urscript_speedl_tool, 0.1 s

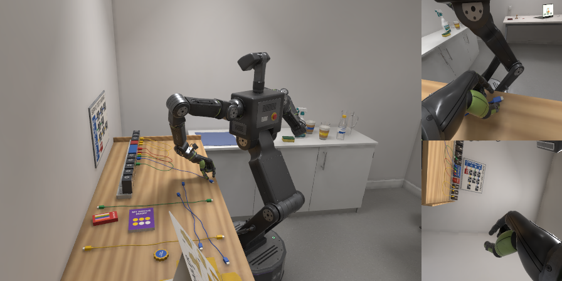R 319 452 2179, -81 27 51, -58 -40 -71, 7, tips 15 31 124, 15 63 126, 7 43 74, -10 40 66, -21 39 60. L 19 748 1456, 35 84 -42, -79 1 -62, 13, tips 15 -27 124, 15 -67 125, 6 -43 74, -10 -40 66, -22 -39 59. Base. Camera 781, 1 35 94, 100 -3 0

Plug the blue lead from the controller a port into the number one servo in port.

speedl(in_tool([0.000, 0.000, 0.000, 0.00, 0.00, 0.00]), a=5) # right
rq_move(237) # right
set_thumb([0.000, 0.000, 0.000]) # right
set_index([0.000, 0.000, 0.000]) # right
set_middle([0.000, 0.000, 0.000]) # right
set_ring([0.000, 0.000, 0.000]) # right
set_little([0.000, 0.000, 0.000]) # right
speedl(in_tool([-0.013, -0.004, 0.040, 0.00, 0.00, 0.00]), a=5) # left
rq_move(219) # left
set_thumb([0.000, 0.000, 0.000]) # left
set_index([0.000, 0.000, 0.000]) # left
set_middle([0.000, 0.000, 0.000]) # left
set_ring([0.000, 0.000, 0.000]) # left
set_little([0.000, 0.000, 0.000]) # left
set_base([0.000, 0.000, 0.00])
